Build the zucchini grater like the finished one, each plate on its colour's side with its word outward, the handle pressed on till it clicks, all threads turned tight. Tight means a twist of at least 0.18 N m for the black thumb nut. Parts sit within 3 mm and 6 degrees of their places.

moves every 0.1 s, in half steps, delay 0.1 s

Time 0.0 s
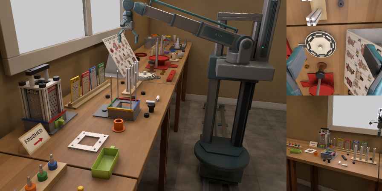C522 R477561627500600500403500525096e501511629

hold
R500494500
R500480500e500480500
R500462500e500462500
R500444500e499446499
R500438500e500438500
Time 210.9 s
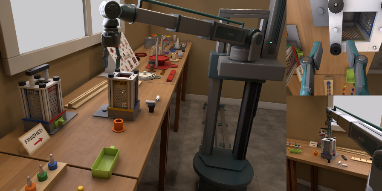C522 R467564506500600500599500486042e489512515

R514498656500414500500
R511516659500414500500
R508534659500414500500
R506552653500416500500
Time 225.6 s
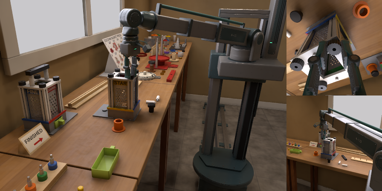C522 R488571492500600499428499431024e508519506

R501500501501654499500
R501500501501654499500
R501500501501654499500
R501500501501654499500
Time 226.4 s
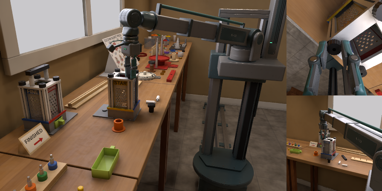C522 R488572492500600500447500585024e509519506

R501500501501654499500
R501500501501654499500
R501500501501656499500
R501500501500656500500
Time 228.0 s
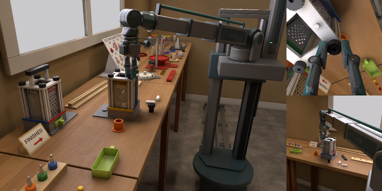C522 R488572492500600499569499428024e508519506

R500500500500496500510
R500500500500484500509
R500500500500442500500
R500500500500398500500
R500500500500364500500
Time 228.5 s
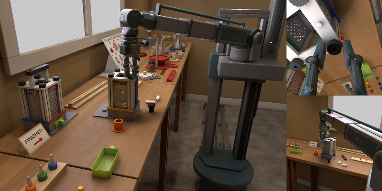C522 R488572492500600499581499441034e508519506

R500500500499352501500
R500500500499346501500
R500500500499346501500
R500500500500346500500
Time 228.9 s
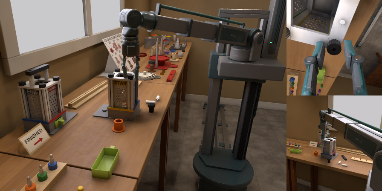C522 R488572492500600499597500522033e508519506

R500500500500346500500
R500500500500346500500
R500500500499346501500
R500500500499346501500
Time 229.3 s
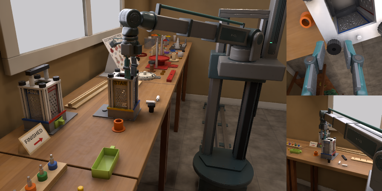C522 R488572492501600500543500590033e508519506

R500500500499346501500
R500500500500346500500
R500500500500346500500
R500500500500346500500
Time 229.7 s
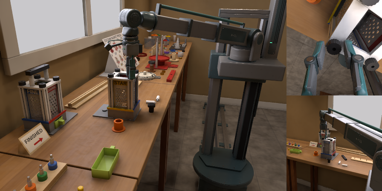C522 R488572492501600500457501590033e508519506

R500500500499346501500
R500500500499346501500
R500500500499346501500
R500500500499346501500
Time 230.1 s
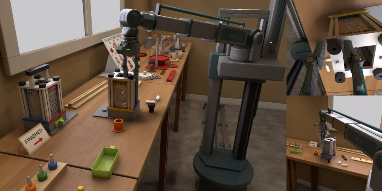C522 R488572492501600499403501523033e508519506

R500500500499346501500
R500500500499346501500
R500500500500354503488
R500500500501398501500
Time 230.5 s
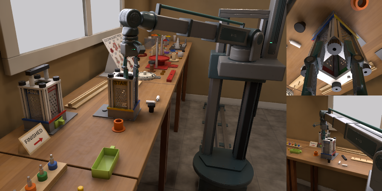C522 R488572492501600499421500438033e508519506

R500500500500458500500
R500500500500536500500
R501500501500598500500
R501500501500636500500
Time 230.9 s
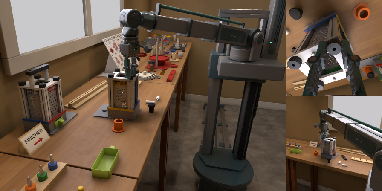C522 R488572492500600499434500425025e508519506

R501500501501650499500
R500500500501654499500
R500500500501654499500
R500500500500654497500
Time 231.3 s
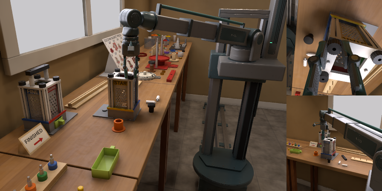C522 R488572492500600500400500501025e509519506

R500500500499654499500
R500500500499654499500
R500500500501654499500
R500500500501654499500
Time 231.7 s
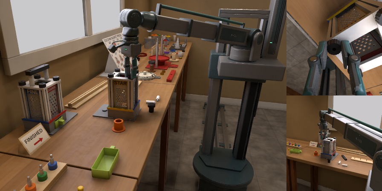C522 R488572492500600500438500578025e509519506

R500502500501654499500
R501502501500654500500
R501502501500656500500
R501502501500656500500
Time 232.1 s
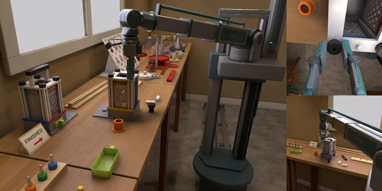C522 R488572492500600500522500597025e508519506

R501500501501654499500
R501500501501654499500
R501500501500654497500
R501500501501654499500
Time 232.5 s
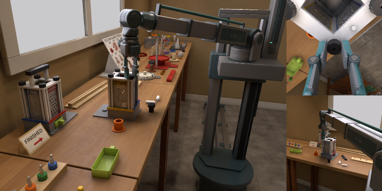C522 R488572492500600500590500543025e508519506

R501500501501654499500
R501500501501654499500
R501500501501646499510
R501500501500602500508
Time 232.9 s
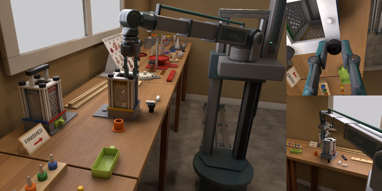C522 R488572492500600499590499457025e508519506

R501500501500542500500
R500500500500464500500
R499500499500402500500
R499500499500364500500
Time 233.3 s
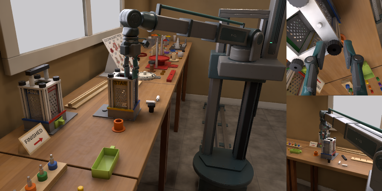C522 R488572492500600499581499441033e509519506

R500500500500350500500
R500500500500346500500
R500500500499346501500
R500500500499346501500
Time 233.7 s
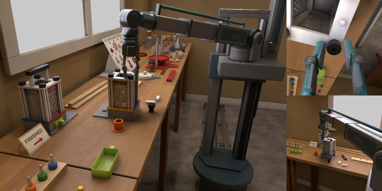C522 R488572492501600500597500522033e508519506

R500500500499346501500
R500500500500346500500
R500500500500346500500
R500500500500346500500
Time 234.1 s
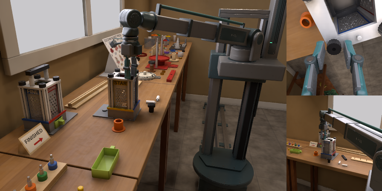C522 R488572492500600500543500590033e508519506

R500500500500346500500
R500500500499346501500
R500500500499346501500
R500500500499346501500
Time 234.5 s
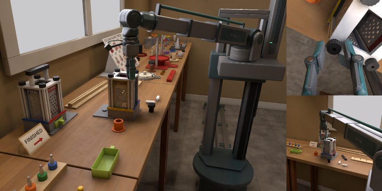C522 R488572492500600500457501590033e508519506

R500500500500346500500
R500500500500346500500
R500500500500346500500
R500500500499346501500
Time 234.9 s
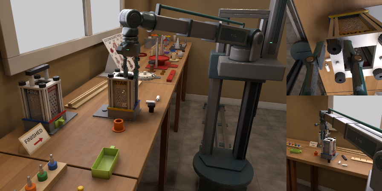C522 R488572492501600500403501523033e508519506

R500500500499354501500
R500500500499394501500
hold
hold
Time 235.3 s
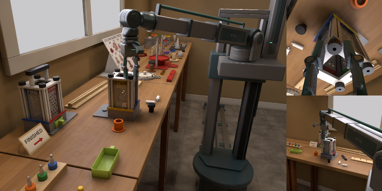C522 R488572492500600499414500449033e508519506

hold
hold
R500500500500504500485
R500500500500514500500
R500500500500554500500
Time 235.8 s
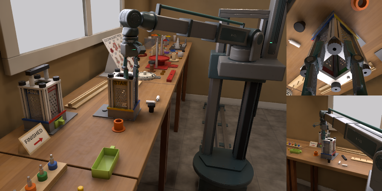C522 R488572492500600499415500447033e508519506

R500502500500598500500
R501502501501630499500
R500502500501642499500
R500502500501646499492
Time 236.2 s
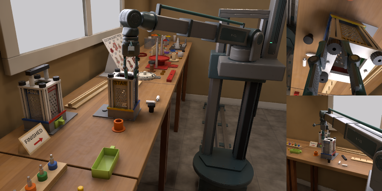C522 R488572492500600499400500498025e509519506

R500502500501646499500
R500502500501646499500
R500502500500646497500
R500502500500648497500
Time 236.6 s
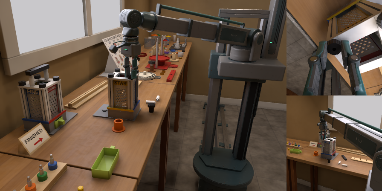C522 R488572492500600500433500574024e509519506

R501502501500648500500
R501502501500646500500
R501502501500646500500
R501502501500646497500
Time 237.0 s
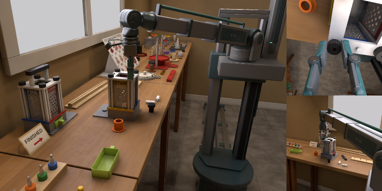C522 R488572492500600500511500599024e508519506

R501502501500648497500
R501502501500648497500
R501502501501644499500
R501502501501630499500
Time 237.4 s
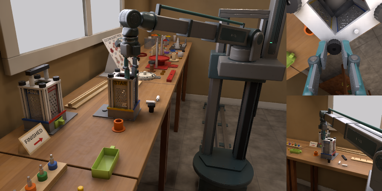C522 R488572492500600499583500556024e508519506

R501502501501612499500
R501502501501588499500
R501502501501570499500
R501500501501552499500
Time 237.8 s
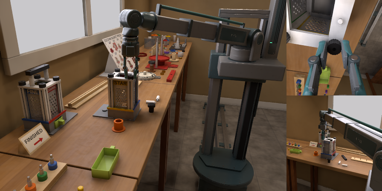C522 R488572492500600499600500497024e509519506

R501500501501540499500
R500500500500526500500
hold
hold
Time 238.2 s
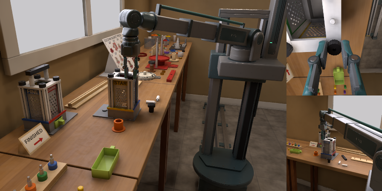C522 R488572492500600500597500476025e508519506

hold
hold
R501500499500510500500
R501500499500520500500
R500500500500520500500
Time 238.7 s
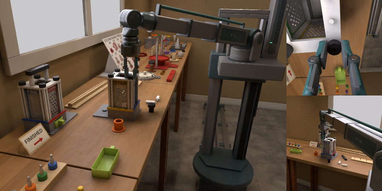C522 R488572492500600500596500473024e508519506

hold
hold
hold
R500500500499512499500
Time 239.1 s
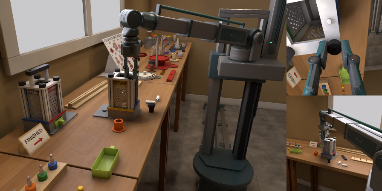C522 R488572492500600500594500466024e509519506

R500500500499522499500
R500500500500530500500
R500500500501532499500
R500500500501526499500
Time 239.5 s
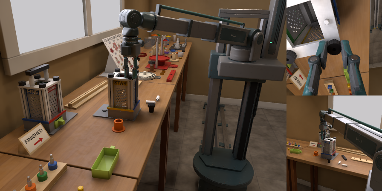C522 R488572492500600499590499456024e508519506

hold
hold
hold
R500500500500502500504
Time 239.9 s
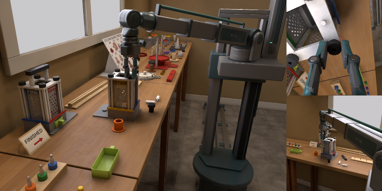C522 R488572492501600500586499449024e508519506

hold
hold
hold
hold
R500500500500502500514
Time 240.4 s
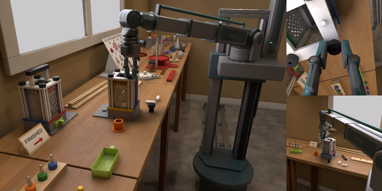C522 R488572492501600500586499449024e508519506

hold
hold
hold
R500490500
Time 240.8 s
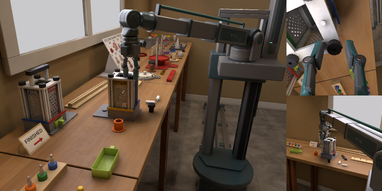C522 R488572492501600500585499448038e508519506

R500470500
R510460505500492503500
R524464514500478508500
R546478526504458516496
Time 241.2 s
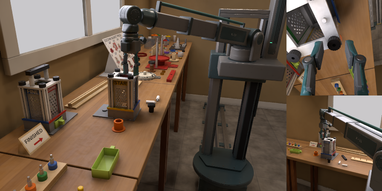C522 R489568492500600500586500450038e508516506

R568492541508436523500
R586506551512420527500
R598524562516408529500
R598546567520402528500
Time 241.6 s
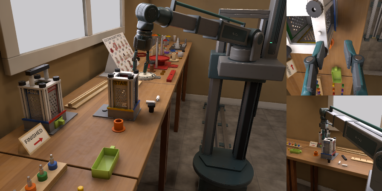C522 R500567499487599501598513485034e524515511

R592570573526400525500
R575590581532400522500
R558604586535402520500
R542612589536402518500
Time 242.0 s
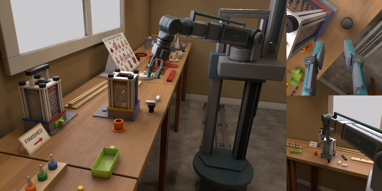C522 R514579512470595503587525543034e549526523

R531616592540402517500
R522612591542406516500
R518604584543414514500
R513592573539426513500
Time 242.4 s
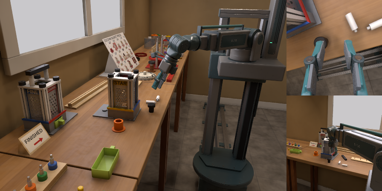C522 R519598527458591505547517587034e562544537

R509576557534438510500
R501560543524456508500
R492548524514476503500
R490534512507490502500
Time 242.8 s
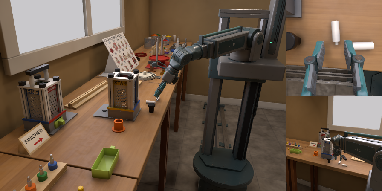C522 R521611537451587505514501599034e569558547

hold
R497506500
hold
hold
R489516500
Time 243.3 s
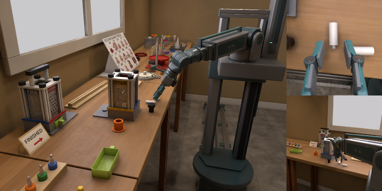C522 R519614538450587506511500599034e568561548

R479532501499502501500
R473540500
R477538502500502500500
R487522501
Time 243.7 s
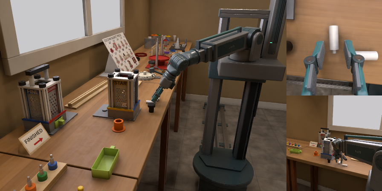C522 R517618538450587506512500599034e566565547

R494512500
hold
R500500500500500500475
hold
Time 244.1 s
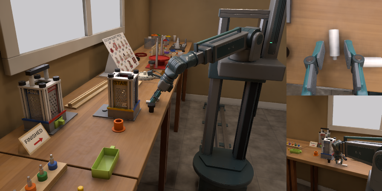C522 R515621538450587506512500599034e564567547

hold
hold
hold
hold
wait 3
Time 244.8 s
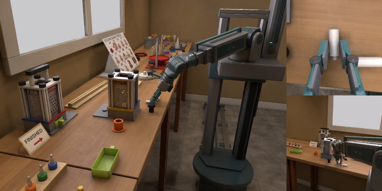C522 R515621538450587506512500599018e564567547

hold
hold
hold
R499482499499500499500
R499462496494502497500
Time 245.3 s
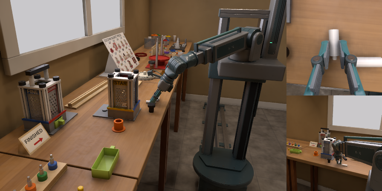C522 R515621538450587506512500599017e564567547

R501438483482506487500
R503422468468512475500
R502400446453520459500
R503380429444526446500
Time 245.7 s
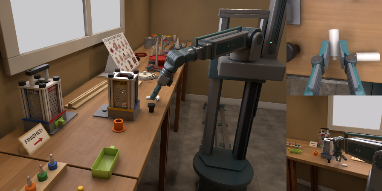C522 R515613535456590501516507599017e561559548

R500364418439528437500
R497358415437530430500
R488356413439530426500
R476358416442532420500
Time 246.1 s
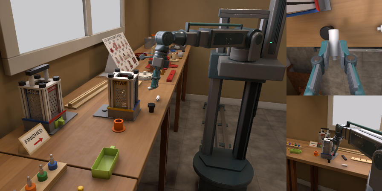C522 R516591523486596474537529588017e546539549

R451368420446532416500
R426382432451532412500
R401412450457528412500
R392442469465526415500
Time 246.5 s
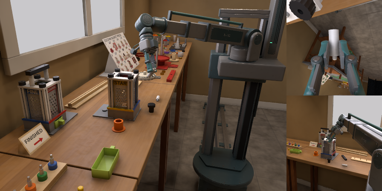C522 R509569509521581445567529568017e520526550

R399472485473520427500
R414492493481516441500
R445510497489510461500
R472522499
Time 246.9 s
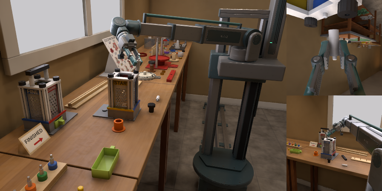C522 R493561505544555429583506556017e492532553

R492522500
hold
hold
hold
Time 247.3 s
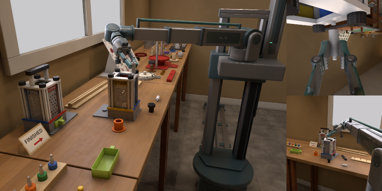C522 R489564505547550427584499554017e487537554

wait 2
R500504500
R500508503
R500512503
R499514501
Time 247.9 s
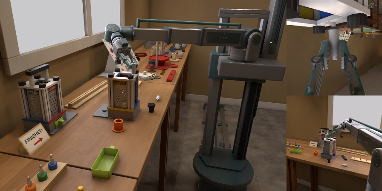C522 R489565505547550427584500554017e487538554

R500514500
R500514500
hold
hold
